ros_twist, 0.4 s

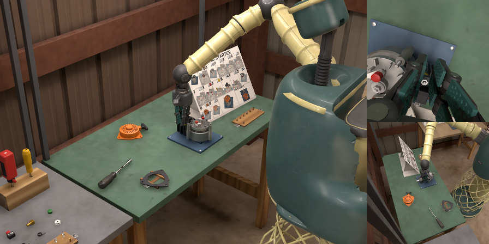R 733 -142 108, 0 0 -100, 100 -3 0, 15. Base. Camera -509 1472 1279, 53 -69 -50, -79 -61 0

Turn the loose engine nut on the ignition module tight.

twist: {linear: {x: -0.016, y: 0.016, z: 0.000}, angular: {x: 0.00, y: 0.00, z: 0.00}}
gripper: {position: 0.015}
cmd_vel: {linear: {x: -0.001, y: 0.000}, angular: {z: -0.003}}
